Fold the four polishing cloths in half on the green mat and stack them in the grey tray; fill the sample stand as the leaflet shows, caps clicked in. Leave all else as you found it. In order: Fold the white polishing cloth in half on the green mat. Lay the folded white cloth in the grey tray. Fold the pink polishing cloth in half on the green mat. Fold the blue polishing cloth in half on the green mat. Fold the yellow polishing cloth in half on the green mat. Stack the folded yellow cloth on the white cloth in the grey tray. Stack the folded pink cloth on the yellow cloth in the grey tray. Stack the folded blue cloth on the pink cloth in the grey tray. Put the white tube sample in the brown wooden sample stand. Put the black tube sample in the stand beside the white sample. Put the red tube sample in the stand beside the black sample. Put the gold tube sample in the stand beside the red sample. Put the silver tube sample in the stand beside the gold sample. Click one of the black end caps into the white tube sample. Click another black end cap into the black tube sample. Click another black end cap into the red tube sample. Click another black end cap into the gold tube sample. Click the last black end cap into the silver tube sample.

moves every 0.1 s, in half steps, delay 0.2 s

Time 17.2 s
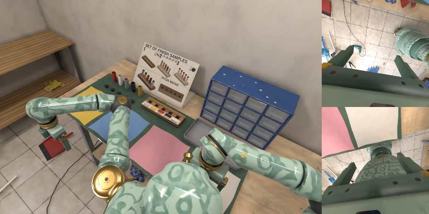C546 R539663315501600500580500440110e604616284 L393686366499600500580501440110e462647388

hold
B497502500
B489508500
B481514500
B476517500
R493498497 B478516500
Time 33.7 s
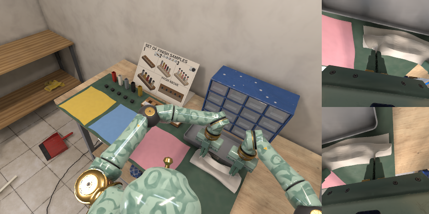C546 R587706343485597482579501439002e607645281 L557707367486597481579500439002e494645371

L502506503
hold
hold
hold
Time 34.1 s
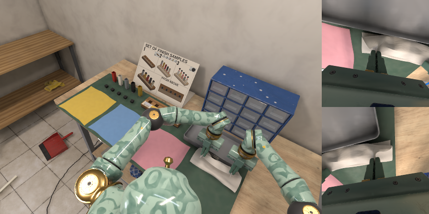C546 R588708345485597482579501439002e606646283 L558709368486597480579499439002e495647370

hold
R497494495 L498494497
R493488493 L496488493
R492482491 L494482490
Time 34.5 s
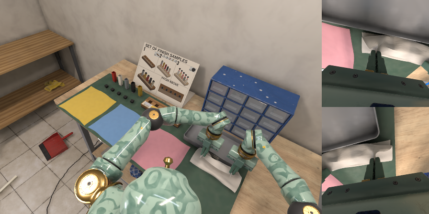C546 R588708344485597482579501439002e606646283 L558709368486597480579500439002e495647370

R492480491 L491480489
R490474487 L488476488502500499500
R488470484 L488470484
R485464479499500498500 L485464479
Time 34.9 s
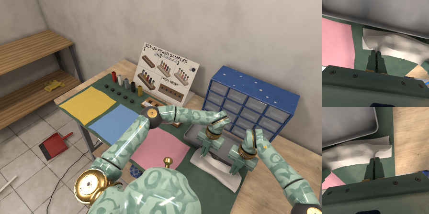C546 R587704342485597482579501439002e607644281 L557705366486597481579500439002e493644371

R483458475 L483460475500500500500
R479454473 L478452471
R477448470502500499500 L474448469502500499500
R474444465 L472444466
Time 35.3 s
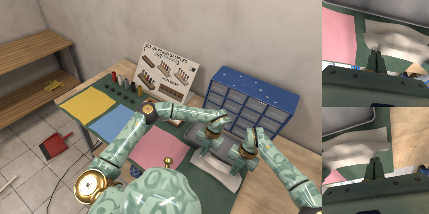C546 R583696338486597482579500439002e608639277 L554697361486597482579500439002e489639372

R470440462 L472442461502500499500
R469440461500498500500 L470440459
R468440459501500497500 L468440459502500499500
R468440459 L467440457
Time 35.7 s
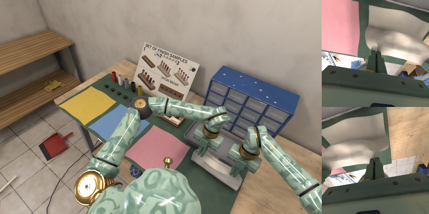C546 R578684330487598483580500439002e609632272 L548685354488598483579500439002e483632373

R467442457502500499500 L467442457503500501500e481474495
R469446461 L469446461e479478496
R473452463 L470452462500500500500e482476494
R475456466500500500500 L474458465
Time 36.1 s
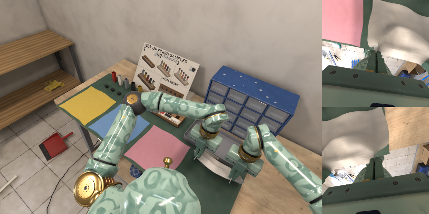C546 R571673322488598485579500439002e610626266 L541673345488598485579500439002e479626372

R476462468 L476464468502500499500
R479468473 L479468473
R481472477500500500500 L482472478
R484478482 L486478481
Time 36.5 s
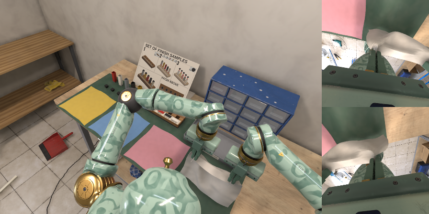C546 R566665315489598485579500439002e609621262 L536665339489598486579500439002e475621371

R488482484502500499500 L488484484
R490486487 L490486487502502499500
R492488491 L492488491
R496494493 L496492493500500500500
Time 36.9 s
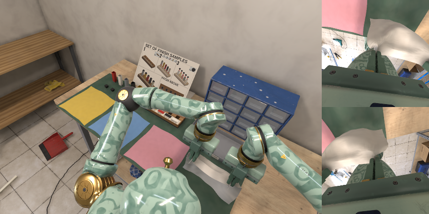C546 R564661312489598486579500439002e608619260 L534662336489598486579500439002e474619370

L498498497
hold
hold
hold
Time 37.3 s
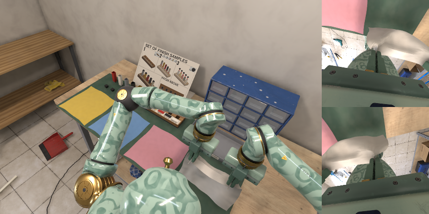C546 R563660311489598486579500439002e608619260 L533661335489598486579500439002e474619369

hold
hold
hold
hold
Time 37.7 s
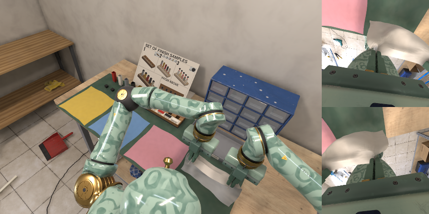C546 R563660311489598486579500439002e608619260 L533661335489598486579500439002e474619369

hold
hold
hold
hold
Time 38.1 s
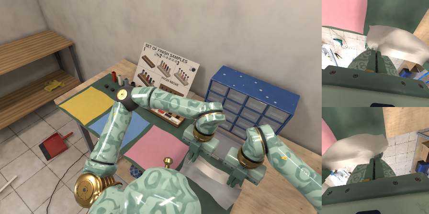C546 R563660311489598486579500439002e608619260 L533661335489598486579500439002e474619370

hold
hold
hold
hold
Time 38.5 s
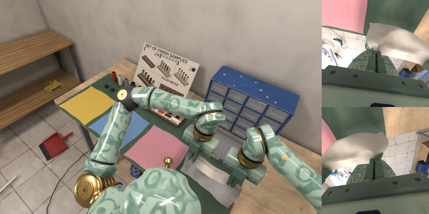C546 R563660311489598486579500439002e608619260 L533661335489598486579500439002e474619370

hold
hold
hold
hold
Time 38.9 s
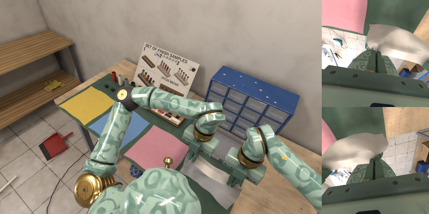C546 R563660311489598486579500439002e608619260 L533661335489598486579500439002e474619369

hold
hold
hold
hold
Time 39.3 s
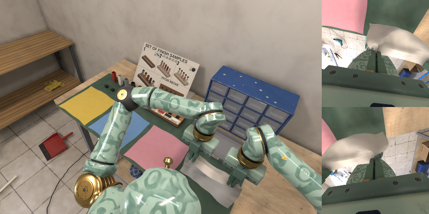C546 R563660311489598486579500439002e608619260 L533661335489598486579500439002e474619369

hold
hold
hold
hold
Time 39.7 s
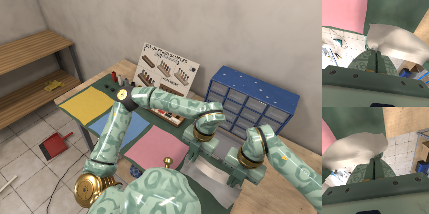C546 R563660311489598486579500439002e608619260 L533661335489598486579500439002e474619369

hold
hold
hold
hold
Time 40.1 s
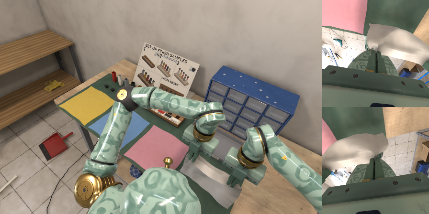C546 R563660311489598486579500439002e608619260 L533661335489598486579500439002e474619369

hold
hold
hold
hold
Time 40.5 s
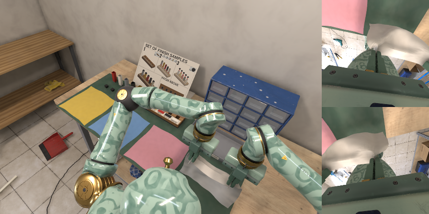C546 R563660311489598486579500439002e608619260 L533661335489598486579500439002e474619369

hold
hold
hold
R500502500 L500504500
R499508503 L501508502
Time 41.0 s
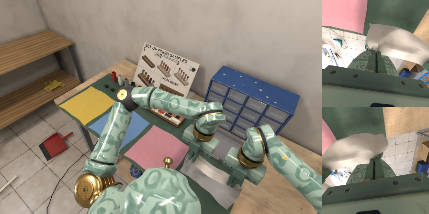C546 R563660311489598486579500439002e608619260 L533661335489598486579500439002e474619369

R501512502 L501510502
R501512502 L501512502
R502514503 L502514503
R503516505 L503516505
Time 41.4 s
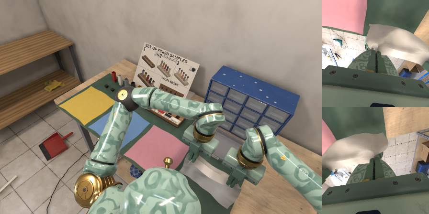C546 R564662312489598486579500439002e609620260 L533662335489598486579500439002e474620370

R503518505 L503518505
R504518507502500499500 L504520507
R507522507 L508520509501500497500
R509524511 L509522511
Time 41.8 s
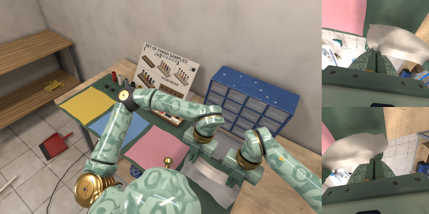C546 R564666313489598486579500439002e610622261 L534666337489598486579500439002e475622371

R511524514 L511524514
R514524519 L514526519
R517526525 L519526523
R521528527 L521526527
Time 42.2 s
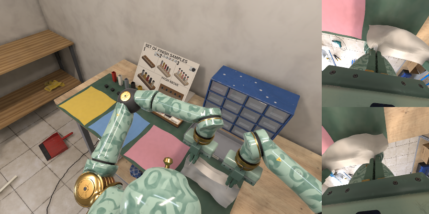C546 R566671316490598486579500439002e611625263 L536671339490599486579500439002e476625373

R523530530 L523528530
R524532532502500499500 L523532530
R524534532 L524536532502500499500
R523538530503500498500 L524536532
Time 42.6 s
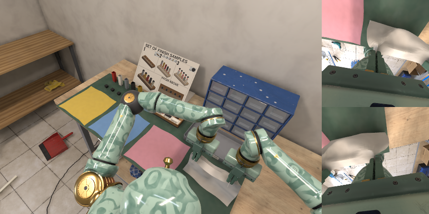C546 R571677322489598486579500439002e611628266 L541677345490599486579500439002e478628373

R523540530 L524538532503500498500
R523542530502500496500 L523540530
R523542530502500496500 L523542530502500496500
R523542530503500498500 L523542530502500496500
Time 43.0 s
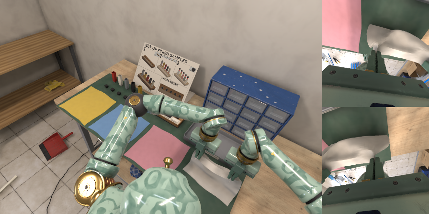C546 R576685328490599487579500439002e611633270 L546685352490599488579500439002e482633374

R523542530505500497500 L523542530504500495500
R523542530505500497500 L524542528505500497500
R517542520507500496500 L517542520507500496500
R508544509507500496500 L508542509506500494500
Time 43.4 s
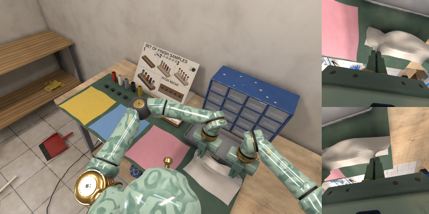C546 R581694335492599490580500439002e611637273 L551694359493599489579499439002e485638374

R496542493506500494500 L497540495506500494500
R487538482504500495500 L488538484506500494500
R485532479505500497500 L482534478505500497500
R485528479505500497500 L483528480505500497500
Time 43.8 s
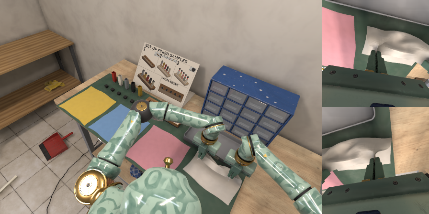C546 R582703336496600493580500440002e612642273 L552703360496600494579500439002e484642376

R486524481505500497500 L486524481
R484520482 L486520481502500496500
R487516482503500498500 L486516481
R487514482 L487512482503500498500
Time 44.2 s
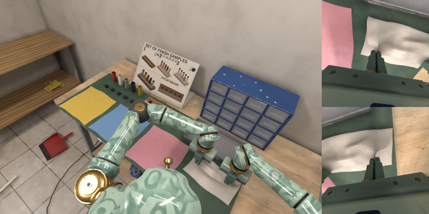C546 R579709332498600497580500439002e614645270 L549709356498600497579500439002e482645378

R487512482502500499500 L488510484
R489510486502500499500 L489510486502500499500
R490506487 L491508489501500497500
R491504489502500499500 L491506489
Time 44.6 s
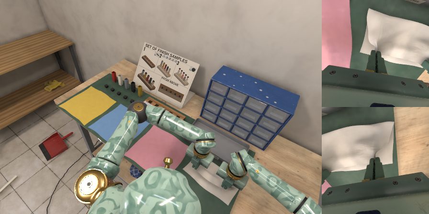C546 R576712329499600499580500439002e616646269 L547712352499600499579500439002e481646378

R492504491 L491504489502500499500
R495504491501500497500 L494504490
R496502493
hold
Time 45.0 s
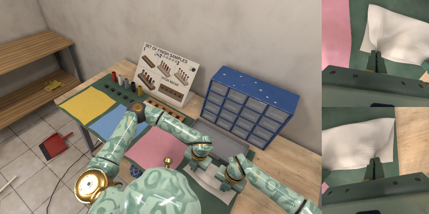C546 R575713327499600500580500439002e616647268 L545714350500600500579500439002e480647379

hold
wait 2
L497498499
hold
hold
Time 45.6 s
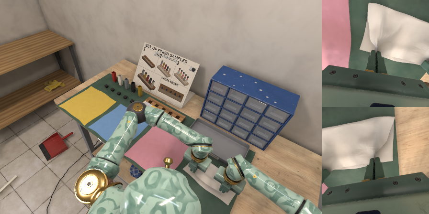C546 R574713326500600499580499440002e616647269 L545714350500600500579500439002e480647379

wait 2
L499500498
R495504496 L498504497
R493510493 L494508494
R492514491501502502500 L494512494502500499500
R492512491 L494512494
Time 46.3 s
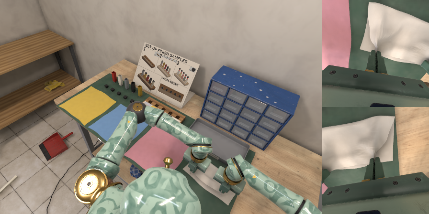C546 R574714326500600500580499439002e616647269 L544715349500600500579500439002e480647379

R491512489 L496512493
R494512490502500499510 L494512494500500500510
R498508492502500499507 L493508500500500500507
R503502493500500500505 L492502502500500500505
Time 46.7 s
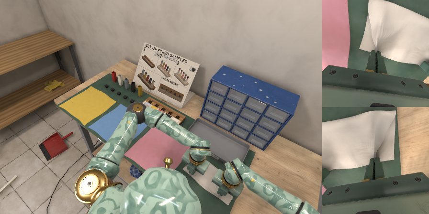C546 R572717324500600500579500439012e617649268 L543718348500600500579500439012e480649379

R507498493 L491500505
R507498493500500500508 L491500505500500500510
R507498493 L491498505
R506498494500500500509 L491498505500500500509
